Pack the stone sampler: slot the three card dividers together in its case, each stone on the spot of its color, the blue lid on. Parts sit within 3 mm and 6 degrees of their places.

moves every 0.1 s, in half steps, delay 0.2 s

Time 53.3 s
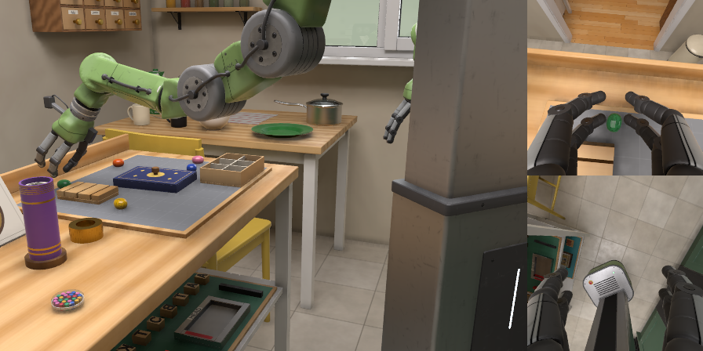C517 R591566560497600503600503499126t518426647i518574647m482574647r482426647e602532487 L375578532445582516528500596030t518523647i518477646m482477647r482523647e472527476

L502516499500500500500
hold
L504498498
hold
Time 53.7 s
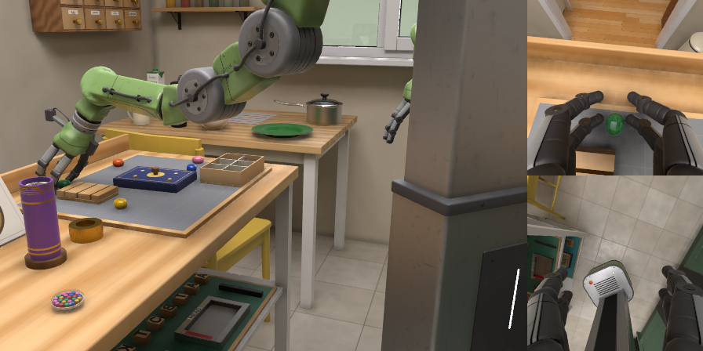C517 R590566560497600503600503499126t518426647i518574647m482574647r482426647e602532487 L375582532445582515527500596032t518524647i518476646m482476647r482524647e472528476

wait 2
Lt500495500i500505500m500505500r500495500
hold
L501496497t500495500i500505500m500505500r500495500
Lt500495500i500505500m500505500r500495500
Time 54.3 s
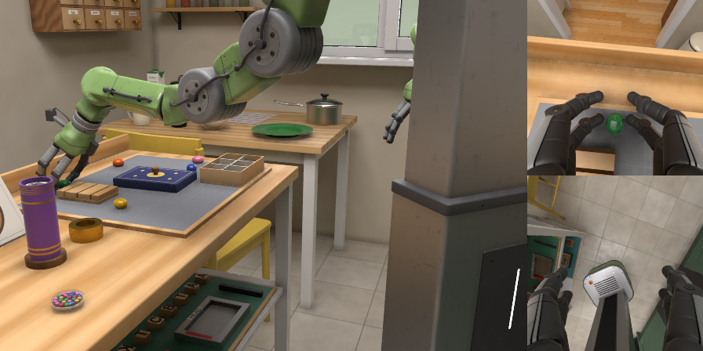C517 R590566560497600503600503499126t518426647i518574647m482574647r482426647e602532487 L375582532445582515527500596028t518522647i518478647m482478647r482522647e472528476

Lt500495500i500505500m500505500r500495500
Lt500495500i500505500m500500499r500500499
Lt500495500i500505500m500500499r500500499
Lt500495500i500505500
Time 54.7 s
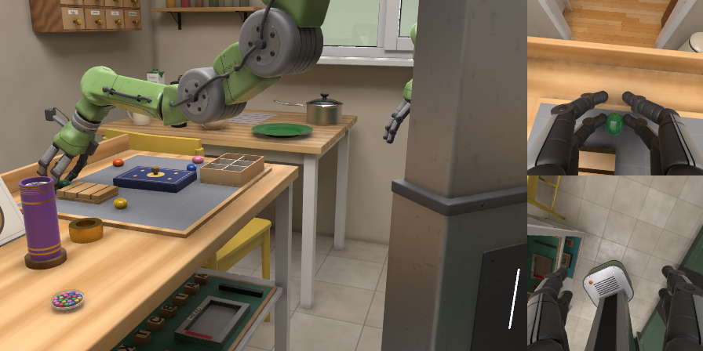C517 R591566560497600503600503499126t518426647i518574647m482574647r482426647e602532487 L375582532445582515527500596015t518515647i518484647m482481647r482519647e472528476

Lt500495500i500505500
Lt500495500i500505500m500500501
Lt500495500i500505500m500500501
Lt500496500i500505500m500501500
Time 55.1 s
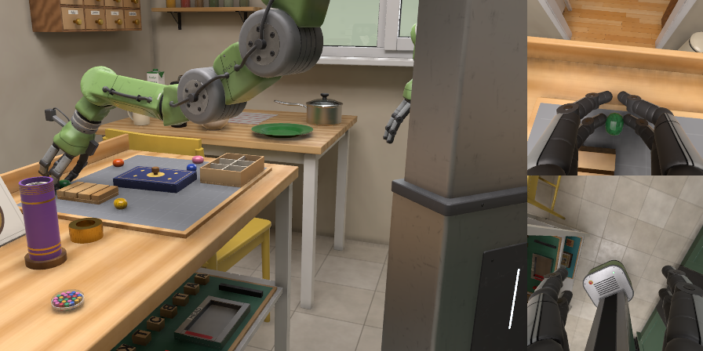C517 R590566560497600503600503499126t518426647i518574647m482574647r482426647e602532487 L375582532445582515527500596003t518509647i518490647m482480646r482520647e472528476

Lt500499499i500503498m500504498r500497499
Lt500498498i500505497m500506497r500495498
Lt500496498i500505497m500507498r500494498
Lt500496499r500494499
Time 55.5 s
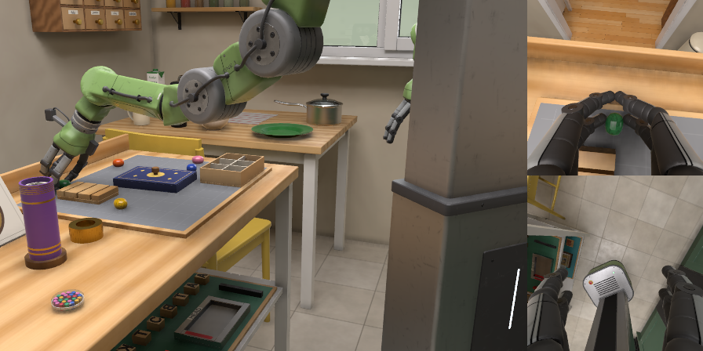C517 R591566560497600503600503499126t518426647i518574647m482574647r482426647e602532487 L375582532445582515527500596000t518506647i518493646m482481646r482520646e472528476

hold
hold
hold
hold
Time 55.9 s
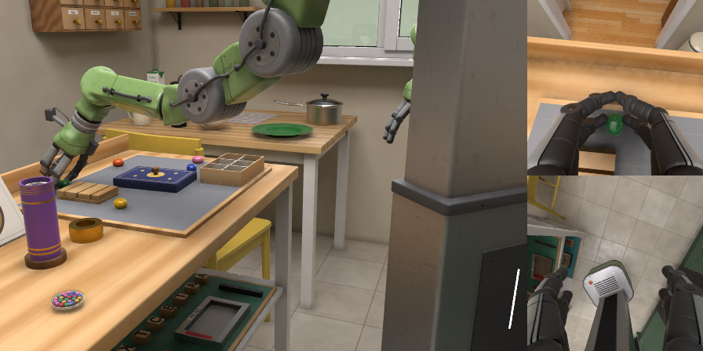C517 R591566560497600503600503499126t518426647i518574647m482574647r482426647e602532487 L375582532445582515527500596000t518505646i518493646m482482646r482519647e472528476

hold
L502494499
L502478499
L504458500t500498499
L522440502500506500500
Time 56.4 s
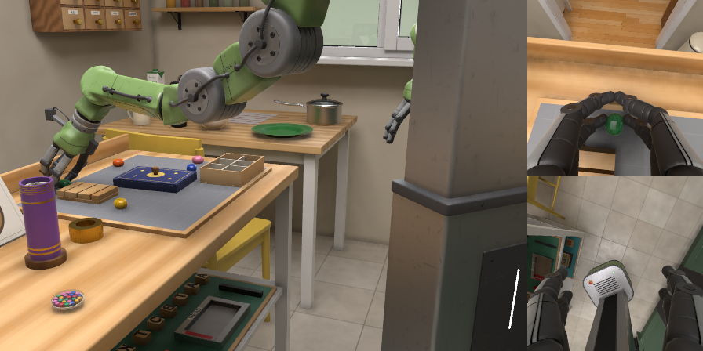C517 R590566560497600503600503499126t518426647i518574647m482574647r482426647e602532487 L375580532445582515528500596000t518505646i518493646m482482646r482519647e472527476

L545434503500512500500
L573452504500516500500
L595480508500520500500
L607496509500524500500
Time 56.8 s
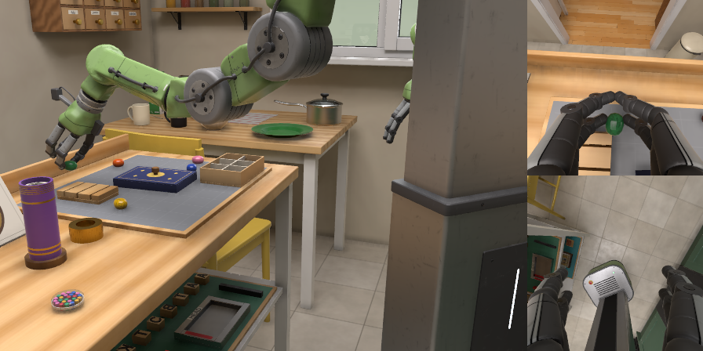C517 R590566560497600503600503499126t518426647i518574647m482574647r482426647e602532487 L384569533446582520535500594000t518506646i518493646m482482646r482519647e478529473

L608500511500526500500
L605500510499528498500
L605500510499530498500
L607500509501532497500i500504499
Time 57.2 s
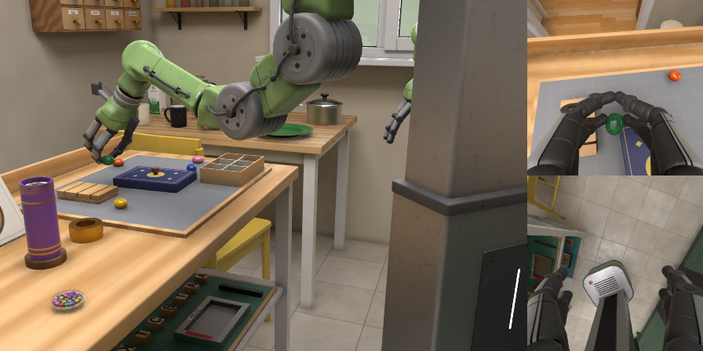C517 R591566560497600503600503499126t518426647i518574647m482574647r482426647e602532487 L406568535450582529552501586000t518506646i518493646m482482646r482519647e492534465

L607500509502532499500
L606500512500530500500
L606500512500530500500i500504498
L607502509501530497500
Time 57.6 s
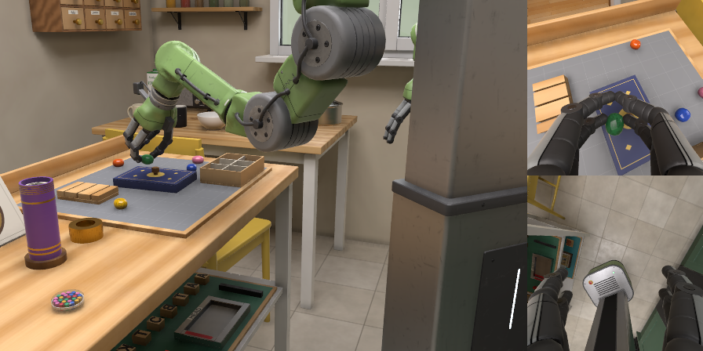C517 R591566560497600503600503499126t518426647i518574647m482574647r482426647e602532487 L429568538458582540570501572000t518506646i518493646m482482646r482519647e504536456

L605502510501530497500
L605500510499528498500
L605500510500526500500
L605502510502522499500
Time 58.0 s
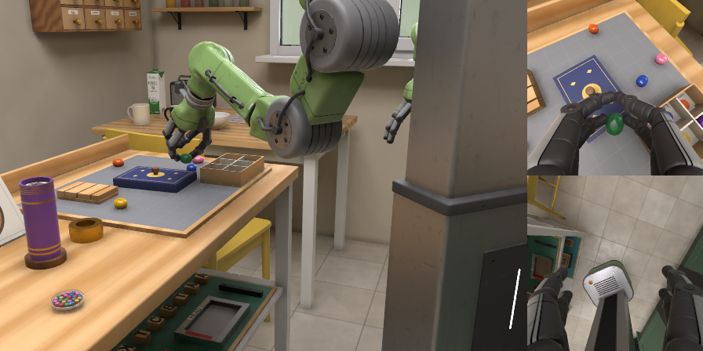C517 R591566560497600503600503499126t518426647i518574647m482574647r482426647e602532488 L452568541468582547583501555000t518506646i518493646m482482646r482519647e511537448

L600504510501520497500
L576512507499514498500
L551520502499508498500
L525514500
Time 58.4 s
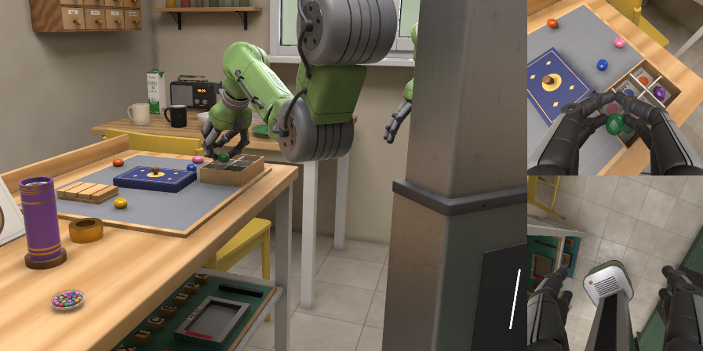C517 R591566560497600503600503499126t518426647i518574647m482574647r482426647e602532487 L472570544475582551590501544000t518506646i518493646m482482646r482519647e513537441

L509504500502502499500
L502500499
hold
hold
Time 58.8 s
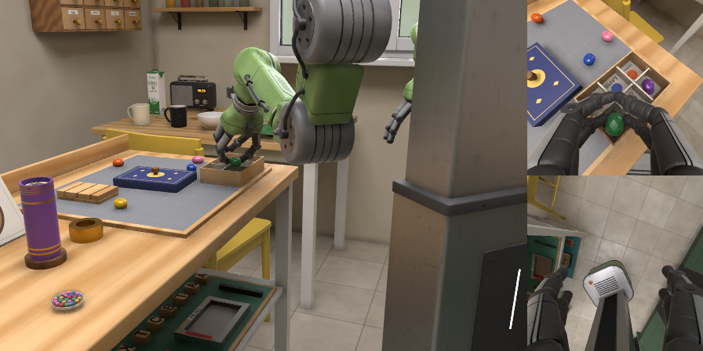C517 R591566560497600503600503499126t518426647i518574647m482574647r482426647e602532487 L476571544476582552591500542000t518506646i518493646m482482646r482519647e514537440

Lt500498498
L499498498
Lt500498499
Lt500498499
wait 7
L501506497
L500514496
L501514497
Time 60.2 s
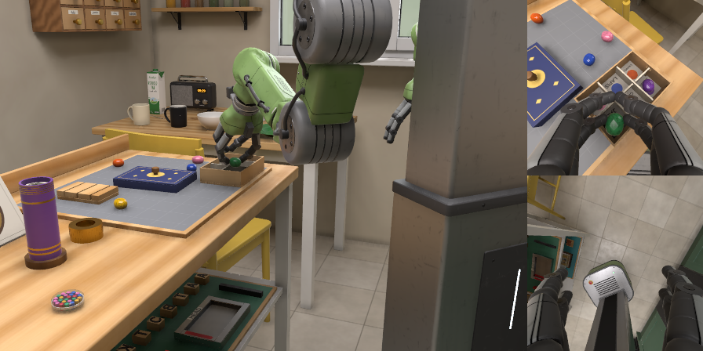C517 R591566560497600503600503499126t518426647i518574647m482574647r482426647e602532487 L476572544476582552591500542000t518506646i518493646m482482646r482519647e514537440

L501510497
hold
hold
L499500498
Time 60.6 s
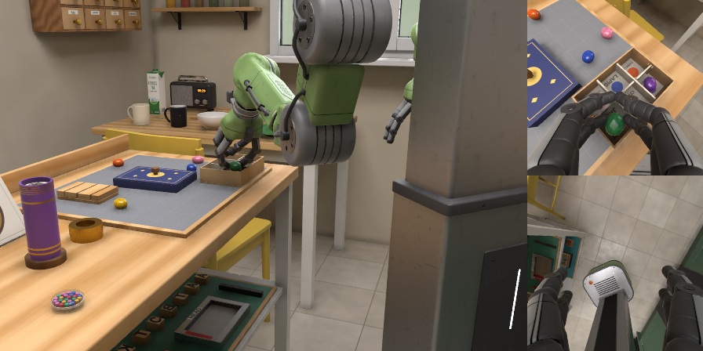C517 R591566560497600503600503499126t518426647i518574647m482574647r482426647e602532487 L476574544476582552591500542000t518506646i518493646m482482646r482519647e514538439

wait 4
Lt500502500i500498500m500503499r500496499
Lt500511501i500490501m500499500r500500499
Lt500515501i500485501m500497500r500502500
Lt500513500m500497500r500502500
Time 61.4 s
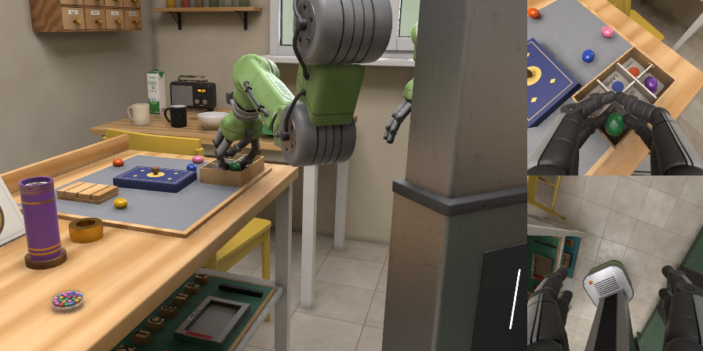C517 R591566560497600503600503499126t518426647i518574647m482574647r482426647e602532487 L475575544476582552591500542000t518508646i518492646m482482646r482519647e514538439

hold
Lt500502500
hold
Lt500499500
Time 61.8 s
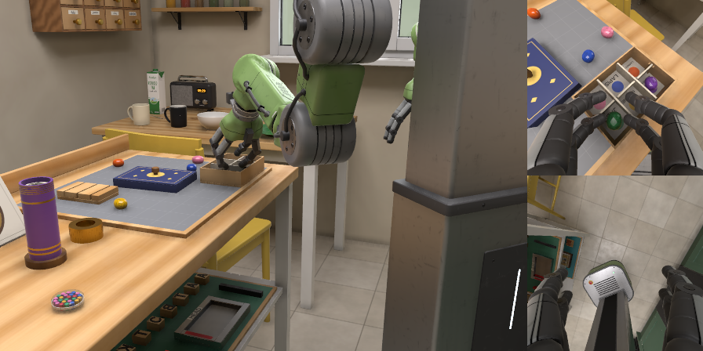C517 R591566560497600503600503499126t518426647i518574647m482574647r482426647e602532487 L475575544476582552591500542028t518522646i518479647m482479646r482521646e514538439

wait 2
L492482506497500499500
L479470520497502499500
L456476541492506498500
L438488558486512494500
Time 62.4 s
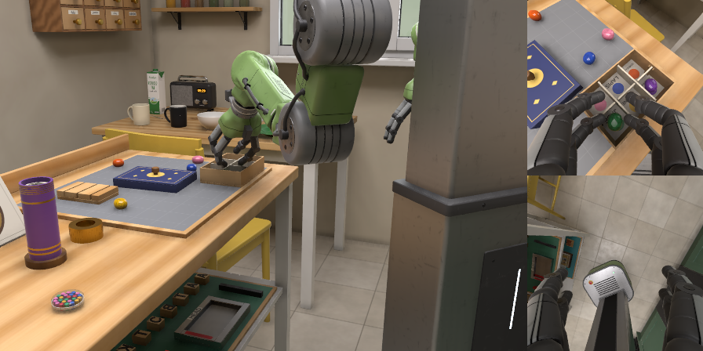C517 R591566560497600503600503499126t518426647i518574647m482574647r482426647e602532487 L473571546477583551591500541028t518522646i518478647m482478646r482521647e513537443

L428494568480516492500
L426498569477516492500
L427498566478516493500
L434502560482514496500
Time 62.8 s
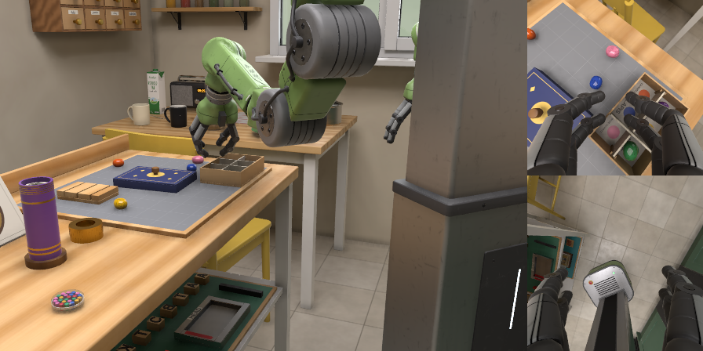C517 R591566560497600503600503499126t518426647i518574647m482574647r482426647e602532487 L459571560486590541595500531028t518522646i518478647m482478646r482521647e501533467

L453512543489510497500
L473520526495506498500
L489514508
L498504501
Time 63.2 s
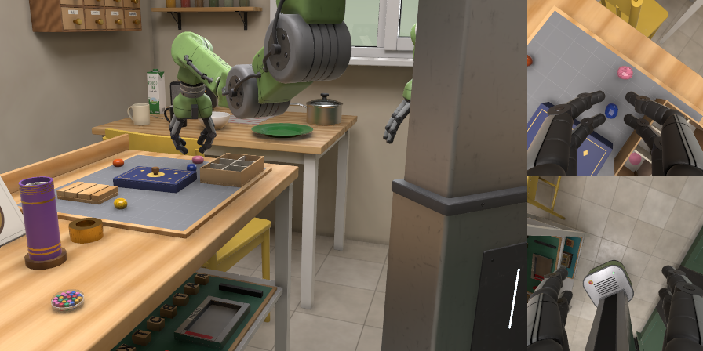C517 R591566560497600503600503499126t518426647i518574647m482574647r482426647e602532487 L448573569493594533597499524028t518522646i518478647m482478646r482521647e492527481

L501500497
hold
L500502500t500502500i500498500m500498500r500502500
L500522500500496500500
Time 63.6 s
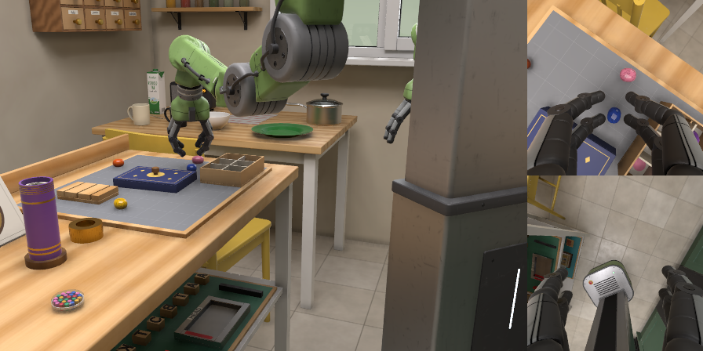C517 R591566560497600503600503499126t518426647i518574647m482574647r482426647e602532487 L447574570492594533597500523028t518522646i518478647m482478646r482521647e491526483

L498540501500494500500r500502500
L497540499
L499530498
L501518497
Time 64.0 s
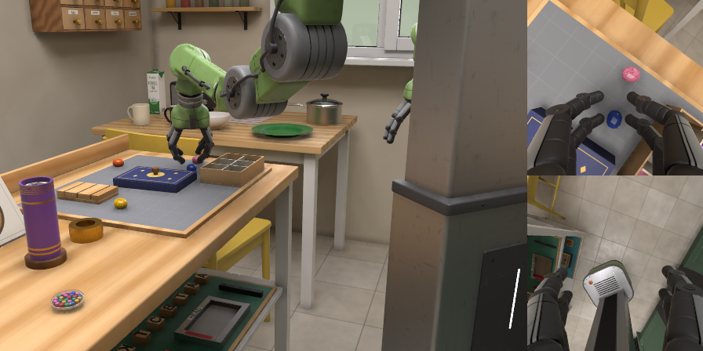C517 R591566560497600503600503499126t518426647i518574647m482574647r482426647e602532487 L447581570491594532597500526032t518524646i518476647m482477647r482523647e491528483

hold
hold
hold
L501498497501500502500t500496500i500506500m500505500r500495500
L503498496
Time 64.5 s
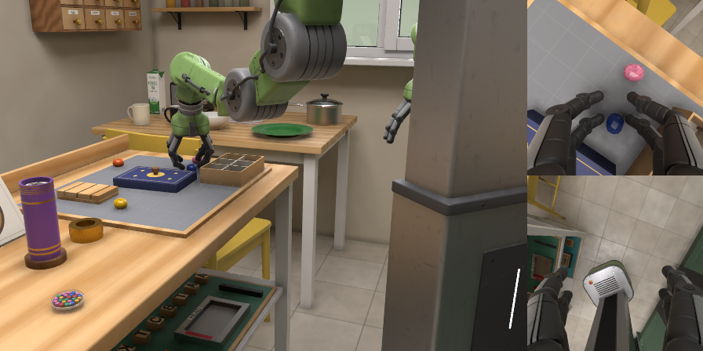C517 R591566560497600503600503499126t518426647i518574647m482574647r482426647e602532487 L447583570491594533597500526032t518524646i518476647m482477647r482523647e491528483

Lt500496500i500506499m500505500r500495500
Lt500496500i500506499m500505500r500495500
Lt500496500i500506500m500501500r500499500
Lt500496500
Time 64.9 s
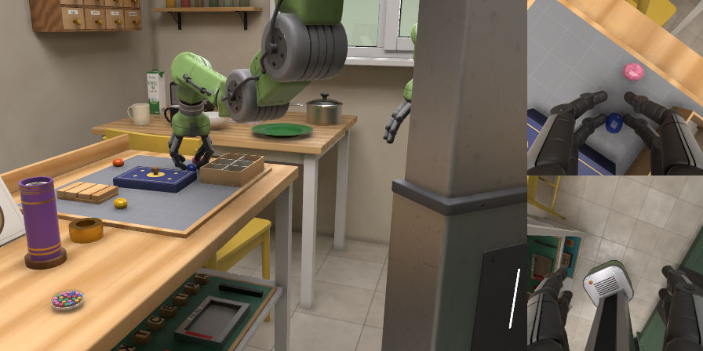C517 R591566560497600503600503499126t518426647i518574647m482574647r482426647e602532487 L447583570491594533597500526020t518518646i518483646m482481647r482519647e491529482

L499498498t500496500i500505500m500500499
Lt500496501i500505500
Lt500496501i500505500
Lt500495500i500505500
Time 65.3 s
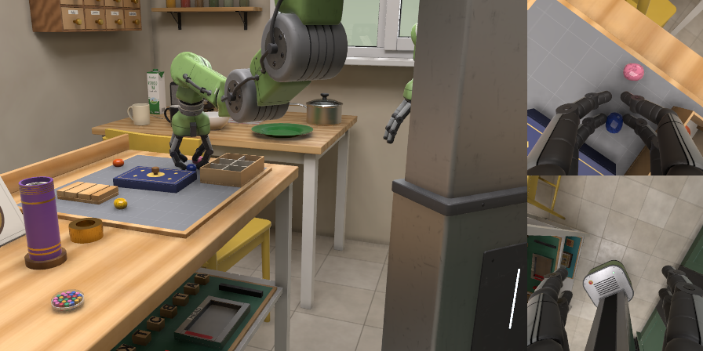C517 R591566560497600503600503499126t518426647i518574647m482574647r482426647e602532487 L447583570491594533597500526008t518513647i518489647m482480646r482519647e491529483

Lt500494500i500505500m500500501
Lt500494500i500504500m500500501
Lt500498498i500503498m500503499r500495498
Lt500498498i500505497m500506498r500493498
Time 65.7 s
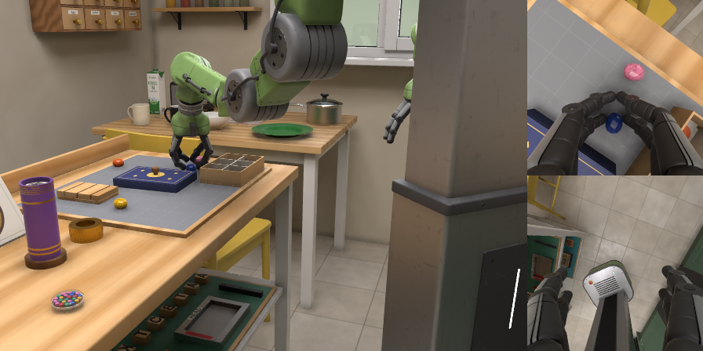C517 R591566560497600503600503499126t518426647i518574647m482574647r482426647e602532487 L447583570491594533597500526000t518507647i518493647m482480647r482519647e491529482

Lt500496498i500507497m500508498r500492498
Lm500507498
hold
hold
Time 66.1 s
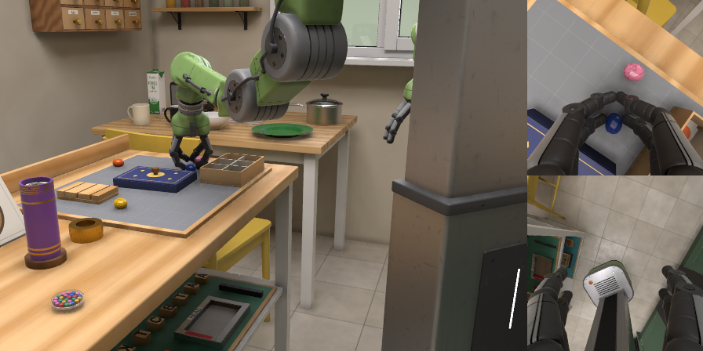C517 R591566560497600503600503499126t518426647i518574647m482574647r482426647e602532487 L447583570491594533597500526000t518507647i518495646m482481647r482517647e491529482

hold
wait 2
L502494499t500497498i500505498
L502478499
L505458497
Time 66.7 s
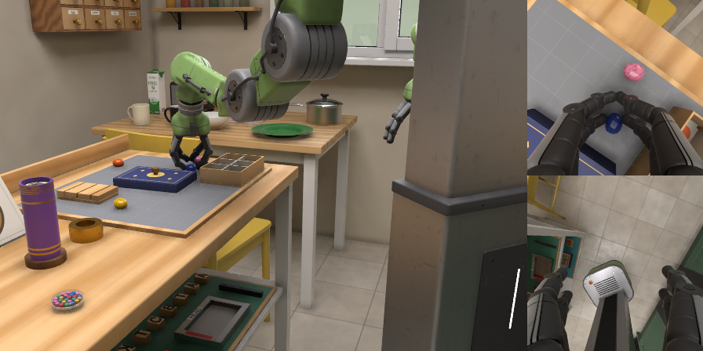C517 R591566560497600503600503499126t518426647i518574647m482574647r482426647e602532487 L447583570491594533597500526000t518507647i518495647m482481647r482517647e491529483

L521440489502494499500
L543434479500486500500
L572456469500480500500
L588486462500480500500
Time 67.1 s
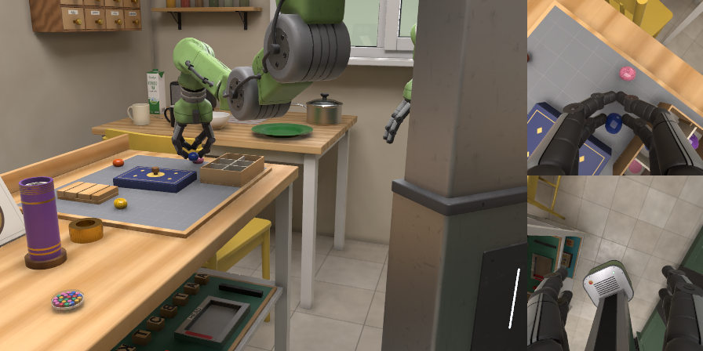C517 R591566560497600503600503499126t518426647i518574647m482574647r482426647e602532487 L451572568489594533595500531000t518507646i518495647m482481647r482517647e494528480

L577510466499484498500
L553518476497490499500t500497499
L526514489
L507506496500500500500i500504498
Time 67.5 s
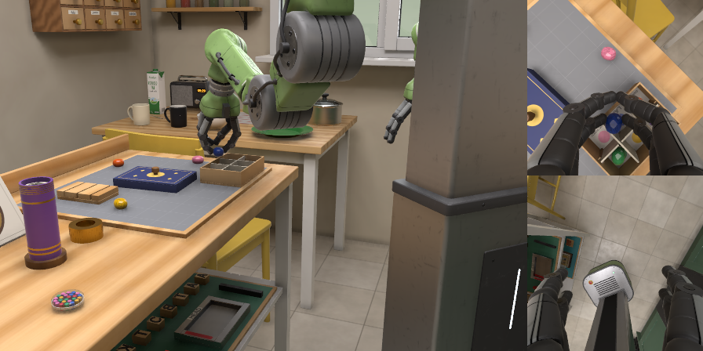C517 R591566560497600503600503499126t518426647i518574647m482574647r482426647e602532487 L467572562485594531591500542000t518507646i518495647m482481647r482517647e502531472

L501502497
hold
hold
hold
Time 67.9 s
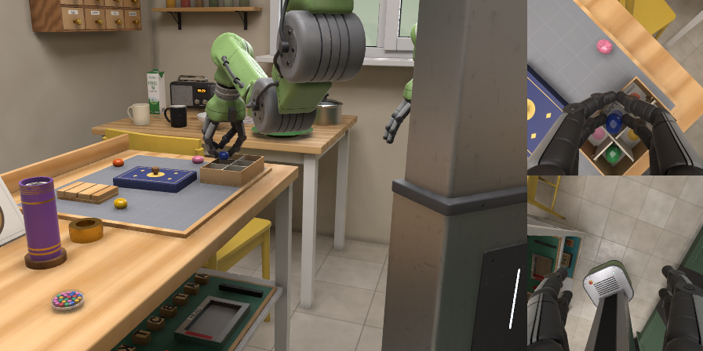C517 R591566560497600503600503499126t518426647i518574647m482574647r482426647e602532487 L468573561485594531591500542000t518507646i518495646m482481647r482517647e503532471

hold
hold
L500510500t500498498
L502518499499500498500
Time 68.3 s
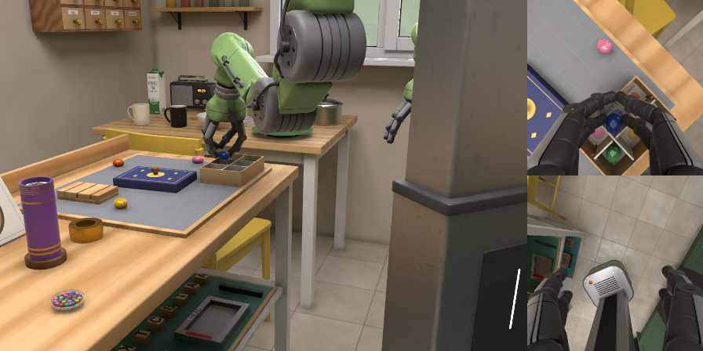C517 R591566560497600503600503499126t518426647i518574647m482574647r482426647e602532487 L468573561485594531591500542000t518507646i518495646m482481647r482517647e503532471

L502514499
Lt500497499
hold
hold
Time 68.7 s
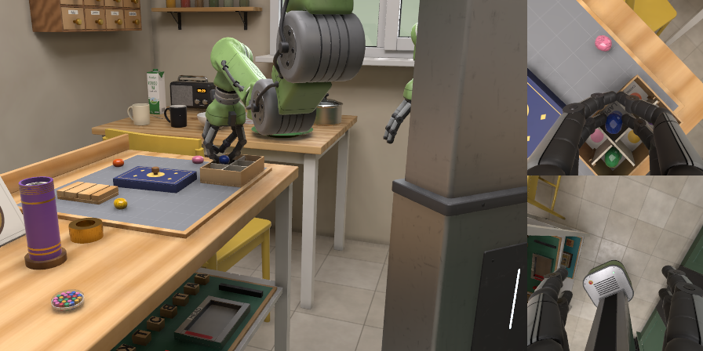C517 R591566560497600503600503499126t518426647i518574647m482574647r482426647e602532487 L468575562486594531591500542000t518508646i518495646m482481647r482517647e503532471

Lt500498499i500503498
Lt500503500i500497500m500504499r500496499
Lt500510501i500488501m500500499r500501500
Lt500514501i500483501m500498500r500503500
Lt500511500m500498500r500503500
Li500492500
Lt500501500
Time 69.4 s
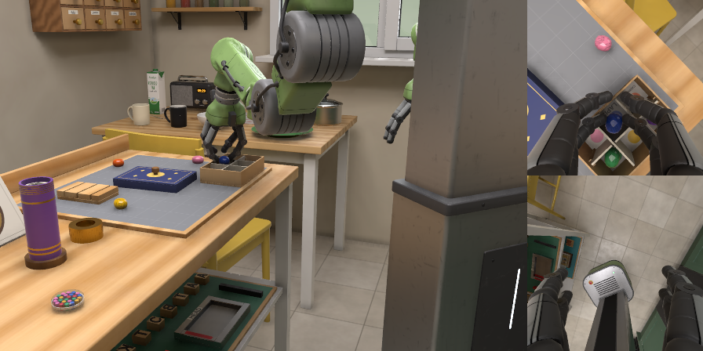C517 R591566560497600503600503499126t518426647i518574647m482574647r482426647e602532487 L468575562486594531591500542021t518519647i518483647m482480646r482519647e503532471

hold
Li500501500
Li500501500
Lt500499500
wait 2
L496478505500496500500
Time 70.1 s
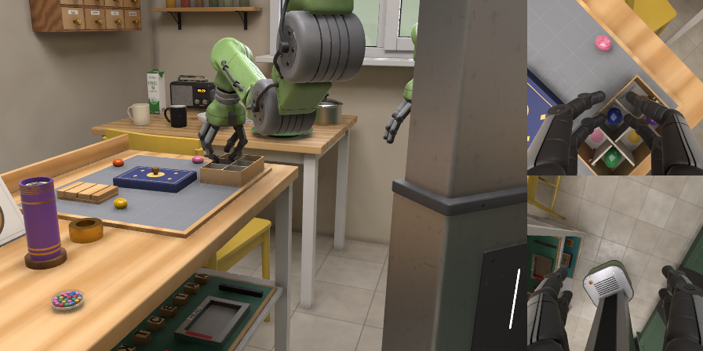C517 R591566560497600503600503499126t518426647i518574647m482574647r482426647e602532487 L468575562486594531591500542027t518521647i518479647m482479647r482521647e503532471

L487460514503488501500
L471466531507468505500
L461484546511450508500
L460494548512442510500
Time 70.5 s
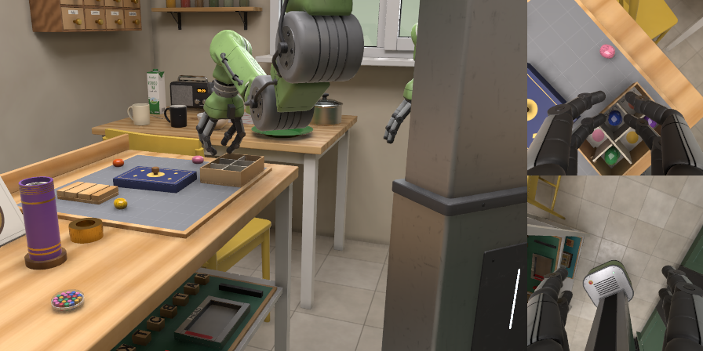C517 R591566560497600503600503499126t518426647i518574647m482574647r482426647e602532487 L464570565481593531585500552026t518521647i518479647m482479647r482521647e501530475

L463496545511438512500
L464498544512438514500
L466500543510440515500
L463504545508440514500
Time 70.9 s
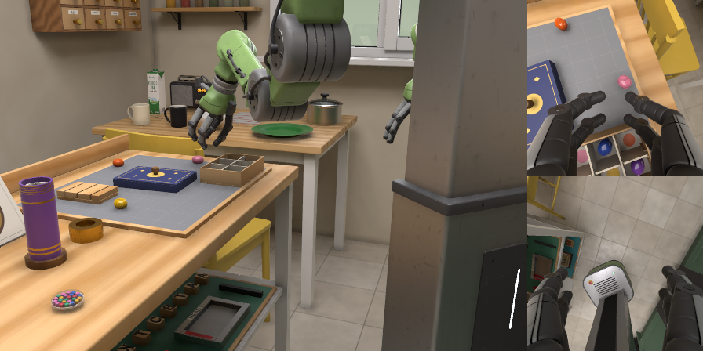C517 R591566560497600503600503499126t518426647i518574647m482574647r482426647e602532487 L455569576461588525554500584026t518521647i518479647m482479647r482521647e500528486

L462506548506442515500
L467514540504456512500
L477522526502472508500
L488516511
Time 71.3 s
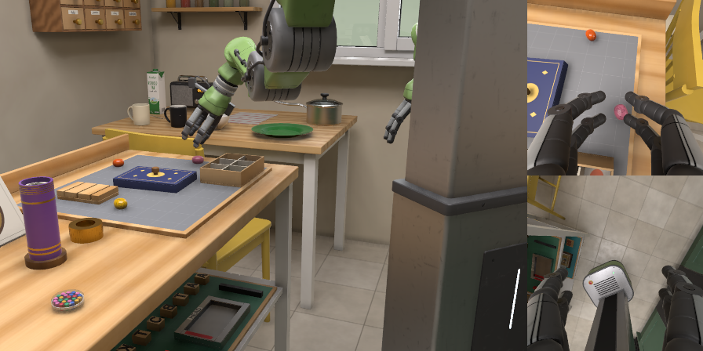C517 R591566560497600503600503499126t518426647i518574647m482574647r482426647e602532487 L447571585445583509517500599026t518521647i518479647m482479647r482521647e498520504

hold
hold
hold
hold
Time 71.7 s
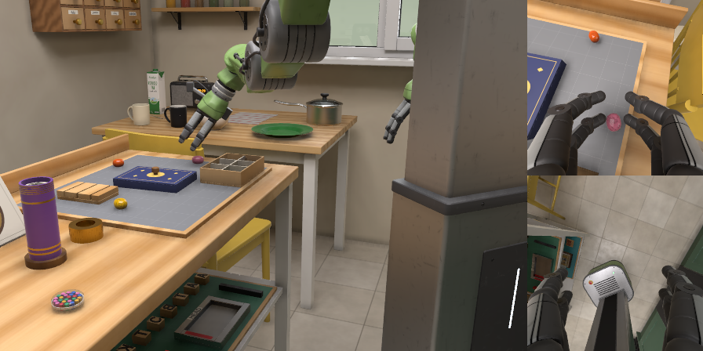C517 R591566560497600503600503499126t518426647i518574647m482574647r482426647e602532487 L445573587443582506511500599026t518521647i518479647m482479647r482521647e498518507

hold
L499522498501494502500t500504500i500497500m500496500r500504500
L500542496501488502500
L500542496m500497500
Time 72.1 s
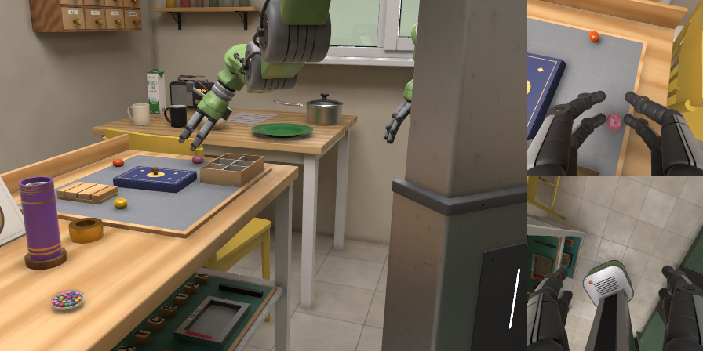C517 R591566560497600503600503499126t518426647i518574647m482574647r482426647e602532487 L445575587443582506510500600028t518522647i518478647m482478647r482522647e498518508

L501530497
L501518497
L501504497
hold
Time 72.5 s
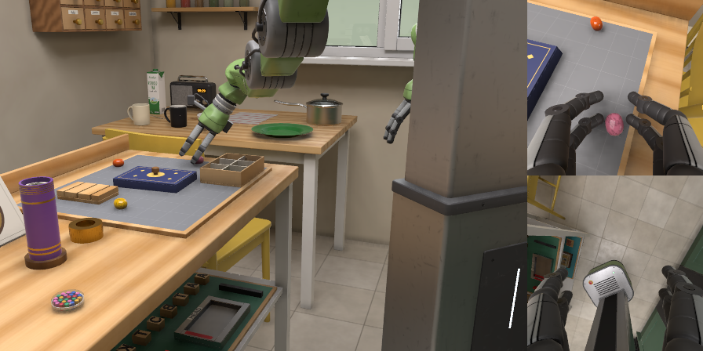C517 R591566560497600503600503499126t518426647i518574647m482574647r482426647e602532487 L445582586442582504506500600033t518525647i518476647m482476647r482525647e498517509

hold
Lt500497500i500503500m500503500r500496500
L499496498499500498500t500495500i500505500m500505500r500494500
Lt500495500i500505500m500505500
